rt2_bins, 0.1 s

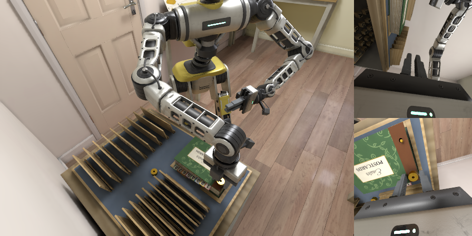R 574 -172 80, 0 0 -100, 87 48 0, 33. L 320 -21 123, 22 -97 2, 6 4 100, 10. Base. Camera 804 -340 642, -69 14 -71, 28 96 -7

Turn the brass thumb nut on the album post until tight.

0 128 128 128 128 128 173 178 128 128 128 128 128 128 232 128 128 128
